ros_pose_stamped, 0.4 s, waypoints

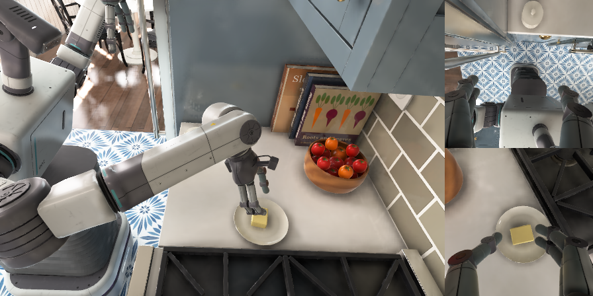R 798 -236 84, 47 -18 -87, -36 -93 -1, 54, tips 0 -36 146, 12 35 147, -12 35 147. L 401 104 337, 0 0 -100, 0 -100 0, 126, tips 0 75 145, 12 -74 147, -12 -74 147. Camera 663 -638 622, 5 74 -68, 100 0 7
right_pose: {position: {x: 0.7983, y: -0.2356, z: 0.0843}, orientation: {x: 0.950, y: -0.177, z: 0.254, w: 0.045}}
right_gripper: {position: 0.0536}
right_thumb: {thumb_x: 0.0000, thumb_y: -0.0362, thumb_z: 0.1456}
right_index: {index_x: 0.0115, index_y: 0.0346, index_z: 0.1467}
right_middle: {middle_x: -0.0115, middle_y: 0.0345, middle_z: 0.1466}
left_pose: {position: {x: 0.4006, y: 0.1040, z: 0.3366}, orientation: {x: -1.000, y: 0.000, z: 0.001, w: 0.001}}
left_gripper: {position: 0.1261}
left_thumb: {thumb_x: 0.0000, thumb_y: 0.0752, thumb_z: 0.1454}
left_index: {index_x: 0.0115, index_y: -0.0741, index_z: 0.1465}
left_middle: {middle_x: -0.0115, middle_y: -0.0741, middle_z: 0.1465}

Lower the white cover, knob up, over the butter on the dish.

right_pose: {position: {x: 0.7136, y: -0.0967, z: 0.1004}, orientation: {x: 0.966, y: -0.180, z: 0.181, w: 0.032}}
right_gripper: {position: 0.0608}
right_thumb: {thumb_x: 0.0000, thumb_y: -0.0397, thumb_z: 0.1456}
right_index: {index_x: 0.0115, index_y: 0.0377, index_z: 0.1467}
right_middle: {middle_x: -0.0115, middle_y: 0.0383, middle_z: 0.1466}
left_pose: {position: {x: 0.4012, y: 0.1047, z: 0.3361}, orientation: {x: -1.000, y: 0.000, z: 0.000, w: 0.000}}
